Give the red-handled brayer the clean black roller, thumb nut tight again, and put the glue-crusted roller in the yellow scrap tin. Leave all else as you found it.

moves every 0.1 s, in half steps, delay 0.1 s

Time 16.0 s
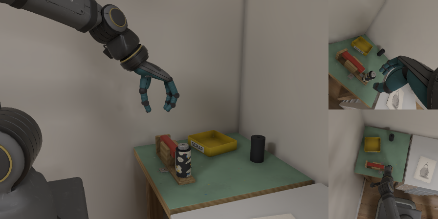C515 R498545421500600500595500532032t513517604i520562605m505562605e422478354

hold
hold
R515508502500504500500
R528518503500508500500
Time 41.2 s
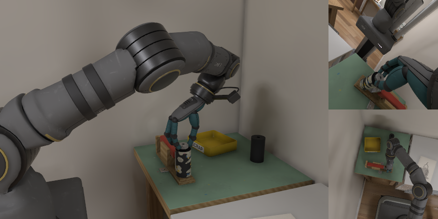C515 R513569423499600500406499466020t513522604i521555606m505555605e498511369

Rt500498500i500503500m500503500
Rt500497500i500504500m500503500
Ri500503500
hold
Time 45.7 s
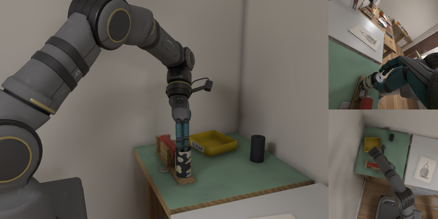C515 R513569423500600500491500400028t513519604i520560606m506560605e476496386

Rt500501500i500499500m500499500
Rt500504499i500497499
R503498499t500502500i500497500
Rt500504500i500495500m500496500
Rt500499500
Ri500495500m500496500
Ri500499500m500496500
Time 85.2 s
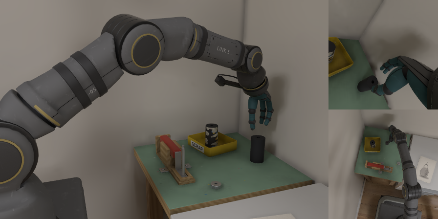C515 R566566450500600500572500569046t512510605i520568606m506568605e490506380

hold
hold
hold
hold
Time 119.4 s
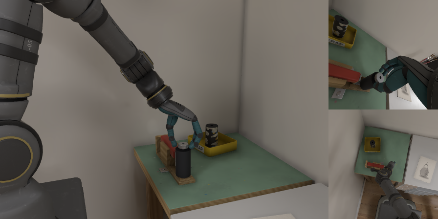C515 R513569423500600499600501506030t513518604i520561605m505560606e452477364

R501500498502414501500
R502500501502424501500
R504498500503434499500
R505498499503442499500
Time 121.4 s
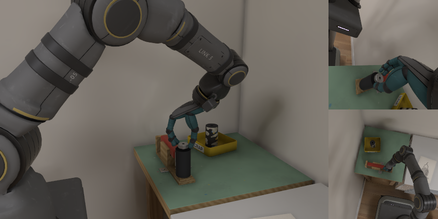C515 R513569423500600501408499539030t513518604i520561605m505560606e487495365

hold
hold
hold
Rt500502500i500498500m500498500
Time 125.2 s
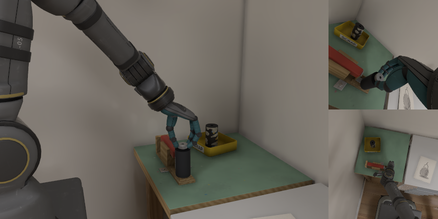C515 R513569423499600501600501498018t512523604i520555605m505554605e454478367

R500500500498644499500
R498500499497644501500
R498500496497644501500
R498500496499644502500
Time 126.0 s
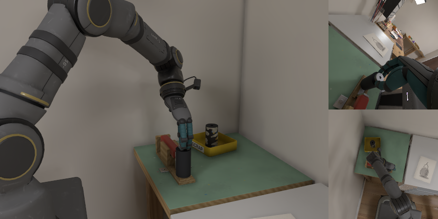C515 R513569423501600500505500400019t512523604i520555605m505554605e470494388

Rt500499500m500501500
Rt500498500i499502500m500502500
Rt500498500i500503500m500502500
R501500498t500498500i500503500m500503500
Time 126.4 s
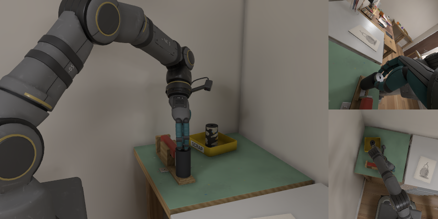C515 R513569423500600500491500400023t512521604i520556605m505556605e471495389

hold
R501500498502496501500i500502500m500503500
R501500498502470501500
R501498498500438500500
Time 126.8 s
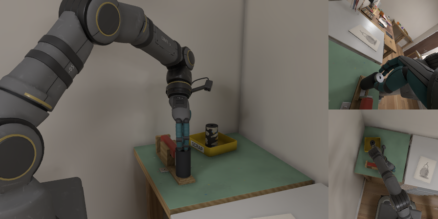C515 R513569423500600500494500400028t512519604i520560605m505560605e471495389

R498498499500402500500t501499500
R498498499500378500500
R498498499500364500500
R501498498500358500500
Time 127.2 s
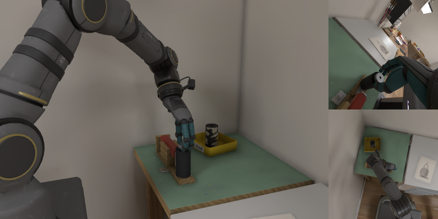C515 R513569423500600500551500414029t513519604i520560605m505560605e464487383

R501498498500358500500
R499498497500358500500
R499498497500358500500
R498498499500360500500
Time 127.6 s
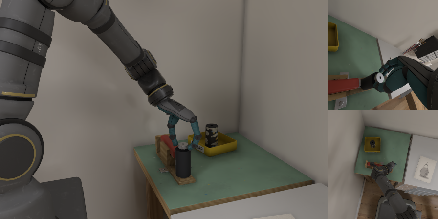C515 R513569423500600500597500475029t513518604i520560605m505560605e455479370

R498498499501376498500
R501500498503396499500
R501500498502412501500
R503500499502422501500
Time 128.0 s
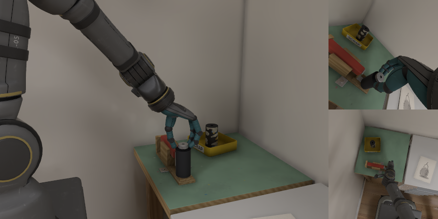C515 R512569423500600499593501537029t513518604i520560605m505560605e450476361

R503498499502432501500
R504498498503442499500
R505498499501448498500
R505498499501452498500
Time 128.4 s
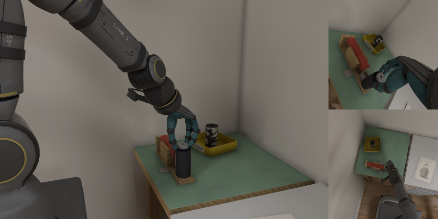C515 R512569423499600500575501567029t513518604i520560605m505560605e450476359

R504498500501452498500
R502498501500444500500
R501498503500426500500
R501498503502408501500
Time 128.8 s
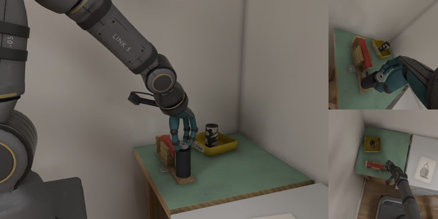C515 R513569423500600499552501585029t513518604i520560605m505560605e453476359

R503498502503388499500
R503498502504372500500e593530492
R503498499503362499500
R502498497502358501500
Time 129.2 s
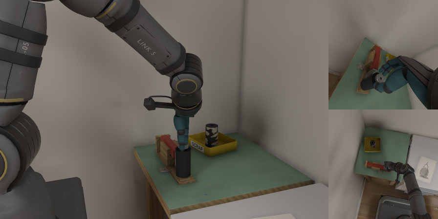C515 R513569424500600500489500599029t513518604i520560605m505560605e466480358

R502498497500358500500
R502500497500358500500
R502502497500364500500
R502502497499376502500
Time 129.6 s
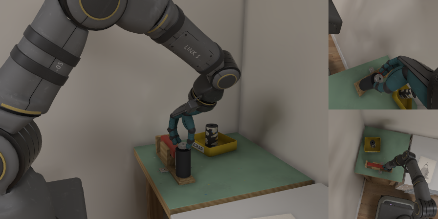C515 R513569424500600501422500563029t513518604i520560605m505560605e482490362

R502502497497410501500
R501500498497448501500
R501500498498478499500
hold
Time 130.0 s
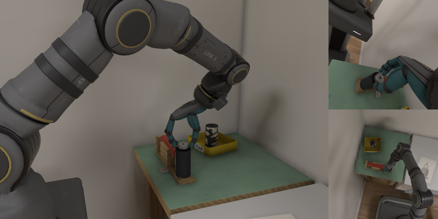C515 R513569423500600500404500528029t513518604i520560605m505560605e487496366

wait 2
Rm500499500
Rt500504500i500498500m500497499
R500500500t500502500i500497500m500496500
Rt500504500i500495500m500495500
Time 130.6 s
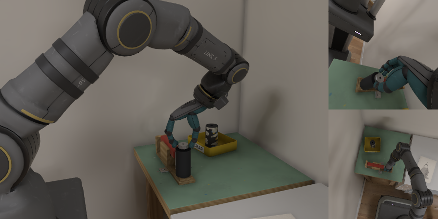C515 R513569423500600500404500527025t513521604i520558605m505558605e487496367

Rt500503500i500495500m500496500
Rt500503500i500495500m500495500
Rt500498500i500495500m500495500
Rt500502500i500499500m500499500
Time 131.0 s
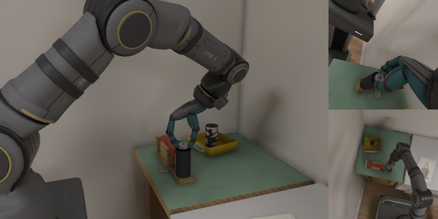C515 R513569424500600500404500527020t513521604i520554606m505553606e487496367

Rt500509498i500498499m500498498
Rt501515496i499497498m500497497
R501500498500510500500t501514496i499495498m500495497
R498498499500538500500t501513497i499493498m500493498
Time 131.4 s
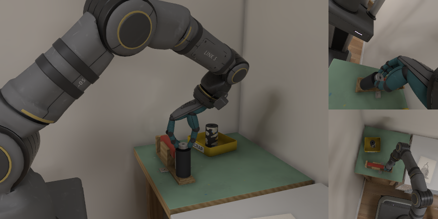C515 R513569423500600500404500528018t513523604i520554605m505554605e487496367

R498498499500574500500
R498498499500606500500
R501498498500628500500
R501498498502638501500
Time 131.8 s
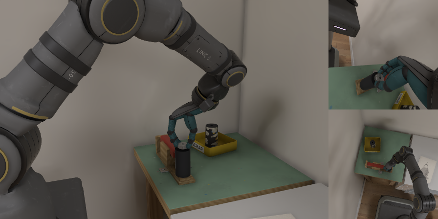C515 R513569424500600499428501569018t512523604i520553605m506553605e481489361

R501500498502642501500
R501500498500644500500
R502500497500640500500
R500500496500632500500t503514496i499495499
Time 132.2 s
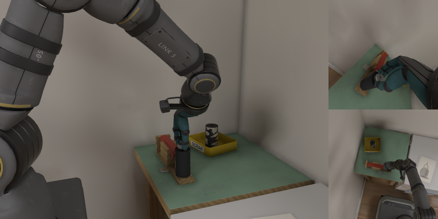C515 R513569424500600500498500600018t512522604i520553605m506553605e465480358

R500500496500620500500
R500500496500602500500
R501500498501580498500
R500500500501562498500
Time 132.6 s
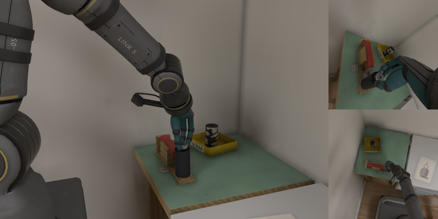C515 R513569423499600500555501583017t514524604i520554606m506554605e453476358

R500500500501552498500t501512497i498493498
R502500501500548500500
R502500501500548500500
R500500500499554502500
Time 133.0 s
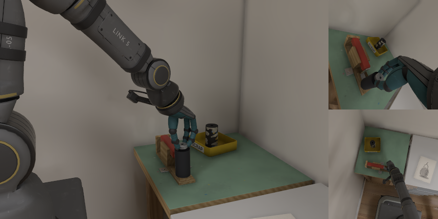C515 R512569423499600500576500565018t513523604i520554605m506554605e450476359

R502500501500564500500
R503500499498572499500
R504498500499582497500
R504498500499600497500e516508544
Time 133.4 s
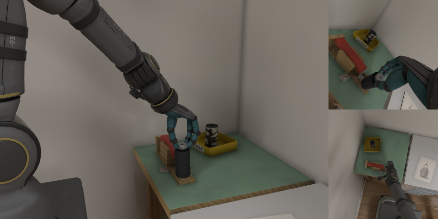C515 R512569423499600500594501534018t513523604i520554605m506554605e450476361

R504500500499618497500
R503500499499634497500
R501500498498642499500
R499500497500644500500
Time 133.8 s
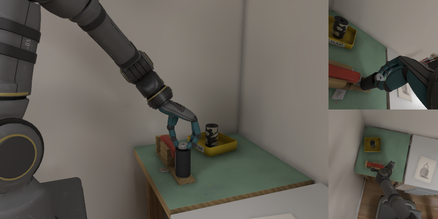C515 R513569424500600501595500467018t513523604i520554605m506553605e455480372

R498500499499644502500
R498500499499644502500t503513496
R498500499499642502500
R498500499499634502500
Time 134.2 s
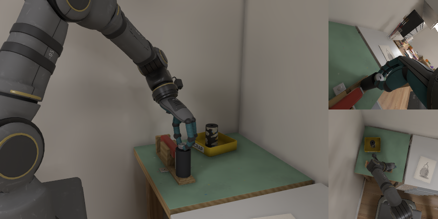C515 R513569423501600501544500410018t513523604i520554605m506553605e463488385

R498500499499616502500t502510497i500495498m499495498
R498500499499580502500t500503499i500498499m500498499
R500500500501544503500t499500500i500501500m500501500
Rt500499500i499501500m501502500
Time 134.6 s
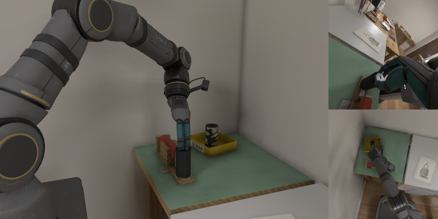C515 R513569423501600500493500400019t513522604i520554605m505554605e469495390

Rt500498500i499502500m500502500
Rt501498500i500502500m500502500
Rt500496500i500504500m500504500
Rt500498500m500503500
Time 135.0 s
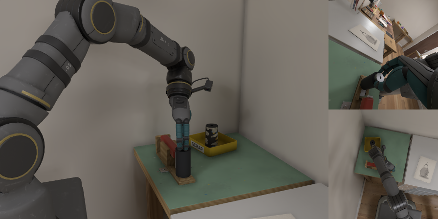C515 R513569424500600500491500400025t513520604i520557605m506557605e469495391

Ri500503500m500503500
hold
R501498498500494500500
R499498497500468500500
R499498497500434500500
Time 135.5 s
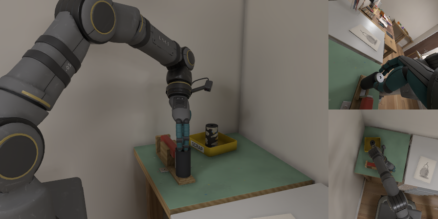C515 R513569424500600500495500400029t513519604i520560605m506560605e469495390

R499498497500400500500
R499498497500376500500
R501498498500364500500
R500498500500358500500
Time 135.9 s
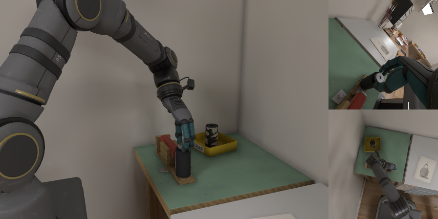C515 R513569424500600500552501415029t513519604i520560605m506560605e462487384

R501498498500358500500
R499500497501358498500
R499500497501358498500
R498500499500360500500
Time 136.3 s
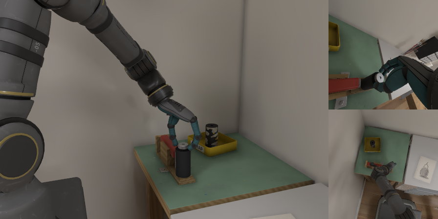C515 R513569423500600500597500477029t513519604i520560605m506560605e454479370

R498498499500376500500
R499498497500398500500
R501498498502414501500
R503498499502424501500
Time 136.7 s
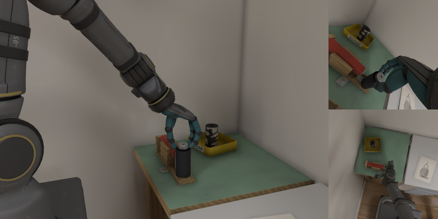C515 R512570423499600499592501539029t513519604i520560605m506560605e450476362

R503498499503434499500
R505498499503444499500
R504498498501450498500
R505498499501452498500
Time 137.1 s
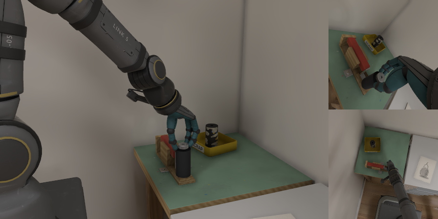C515 R512569423499600500574501567029t513519604i520560605m506560605e450476360

R503498499500452500500
R502500501500444500500
R501498503502426501500
R502498504503408499500
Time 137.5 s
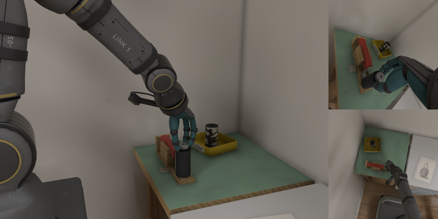C515 R512570423499600499552502586029t513519604i520560605m506560605e453476359

R503496502503388499500
R503498502503374499500e590528502
R503498499502362501500
R501500498502358501500
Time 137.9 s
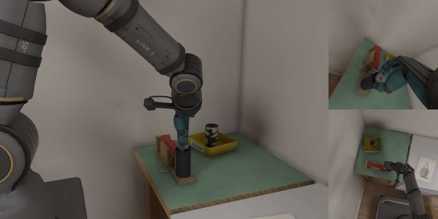C515 R513569424500600499490501599029t513519604i520560605m506560605e465480360

R502500497502356501500
R502500497500358500500
R502500497500366500500
R502500497500378500500
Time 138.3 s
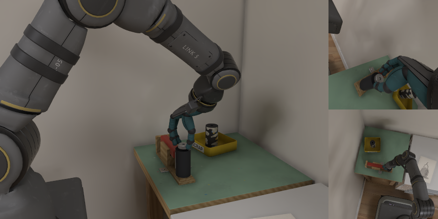C515 R513569424500600500422500563029t513519604i520560605m506560605e480489364

R502500497499410502500
R501500498499446502500
hold
hold
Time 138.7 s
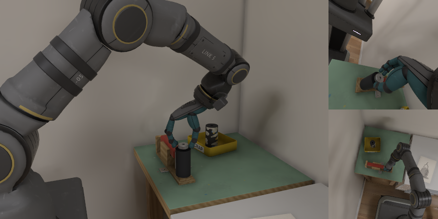C515 R513569424499600500404499528029t513519604i520560605m506560605e486495368

R499500497
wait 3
Rt500501500i500499500m500498500
Rt500503500i500498500
R503498499t500501500i500499500m500499500
Rt500504500i500495500m500495500
